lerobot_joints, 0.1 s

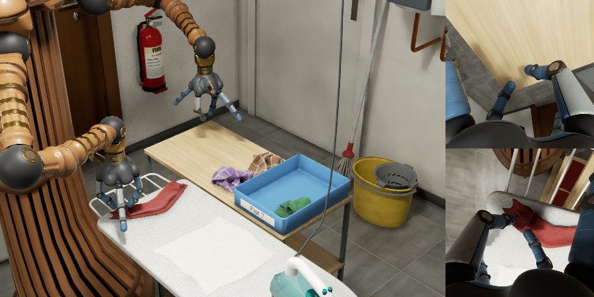R joints 57 74 -130 139 50 -77 60, 350 -167 930, -2 3 -100, 85 53 0, 30, tips 0 -25 179, 146 0 158, 0 25 179, -144 0 160. L joints 92 77 -116 132 63 -81 127, 417 412 979, 0 0 -100, -15 -99 0, 34, tips 0 27 179, 146 0 157, 0 -27 179, -146 0 158. Torso joints 490. Base. Camera 1269 -1575 2124, -32 80 -52, 93 36 -2
{"right_j1.pos": 56.8, "right_j2.pos": 74.0, "right_j3.pos": -129.7, "right_j4.pos": 139.4, "right_j5.pos": 49.7, "right_j6.pos": -77.3, "right_j7.pos": 60.3, "right_grip.pos": 16, "right_thumb_x.pos": 0.0, "right_thumb_y.pos": -24.9, "right_thumb_z.pos": 179.1, "right_index_x.pos": 145.9, "right_index_y.pos": 0.0, "right_index_z.pos": 157.7, "right_middle_x.pos": -0.2, "right_middle_y.pos": 25.2, "right_middle_z.pos": 178.8, "right_ring_x.pos": -143.8, "right_ring_y.pos": 0.0, "right_ring_z.pos": 159.6, "left_j1.pos": 91.7, "left_j2.pos": 77.0, "left_j3.pos": -115.7, "left_j4.pos": 132.1, "left_j5.pos": 62.6, "left_j6.pos": -80.7, "left_j7.pos": 126.9, "left_grip.pos": 17, "left_thumb_x.pos": 0.0, "left_thumb_y.pos": 26.7, "left_thumb_z.pos": 178.7, "left_index_x.pos": 146.0, "left_index_y.pos": 0.0, "left_index_z.pos": 157.5, "left_middle_x.pos": -0.3, "left_middle_y.pos": -26.8, "left_middle_z.pos": 179.3, "left_ring_x.pos": -145.7, "left_ring_y.pos": 0.0, "left_ring_z.pos": 157.7, "t1.pos": 489.6, "forward.pos": 0.0, "left.pos": 0.0, "turn_left.pos": 0.0}

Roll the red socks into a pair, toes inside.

{"right_j1.pos": 56.4, "right_j2.pos": 74.0, "right_j3.pos": -130.5, "right_j4.pos": 140.3, "right_j5.pos": 49.0, "right_j6.pos": -77.7, "right_j7.pos": 60.0, "right_grip.pos": 16, "right_thumb_x.pos": 0.0, "right_thumb_y.pos": -24.8, "right_thumb_z.pos": 179.2, "right_index_x.pos": 145.8, "right_index_y.pos": 0.0, "right_index_z.pos": 157.8, "right_middle_x.pos": -0.1, "right_middle_y.pos": 25.8, "right_middle_z.pos": 178.5, "right_ring_x.pos": -146.6, "right_ring_y.pos": 0.0, "right_ring_z.pos": 156.9, "left_j1.pos": 91.7, "left_j2.pos": 77.0, "left_j3.pos": -115.7, "left_j4.pos": 132.1, "left_j5.pos": 62.6, "left_j6.pos": -80.7, "left_j7.pos": 126.9, "left_grip.pos": 18, "left_thumb_x.pos": 0.0, "left_thumb_y.pos": 26.7, "left_thumb_z.pos": 178.8, "left_index_x.pos": 146.4, "left_index_y.pos": 0.0, "left_index_z.pos": 157.4, "left_middle_x.pos": -0.3, "left_middle_y.pos": -26.7, "left_middle_z.pos": 179.3, "left_ring_x.pos": -146.0, "left_ring_y.pos": 0.0, "left_ring_z.pos": 157.4, "t1.pos": 489.6, "forward.pos": 0.0, "left.pos": 0.0, "turn_left.pos": 0.0}
